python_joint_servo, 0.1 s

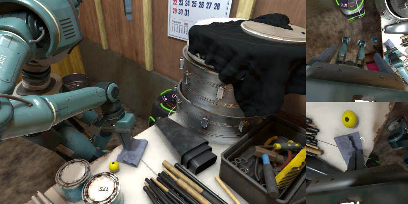R joints 3 81 -40 135 -138 72 0, 286 -342 27, 18 -13 -98, -83 52 -22, 2. L joints 120 16 -86 98 -60 97 -94, 352 -1 387, 0 0 -100, 0 -100 0, 110. Torso joints 370. Camera 303 -801 516, 14 81 -57, 98 -19 -2
right.servo_j([0.053, 1.411, -0.701, 2.349, -2.400, 1.255, 0.001])
right.gripper.move(0.002)
left.servo_j([2.090, 0.272, -1.498, 1.715, -1.041, 1.696, -1.646])
left.gripper.move(0.110)
torso.move(0.370)

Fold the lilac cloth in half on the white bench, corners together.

right.servo_j([0.051, 1.412, -0.702, 2.350, -2.403, 1.256, 0.005])
